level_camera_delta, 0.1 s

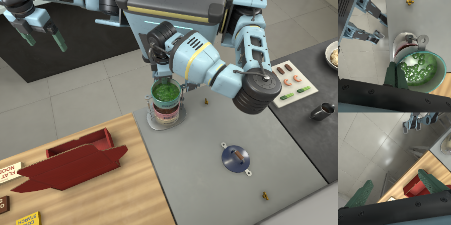R -414 477 526, 0 100 -1, 97 0 -24, 110. L -22 623 486, 0 100 1, 14 1 -99, 3. Base. Camera 817, -1 88 48, 100 1 0

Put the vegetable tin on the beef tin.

R500500500 L499501498498498500497 B500500500
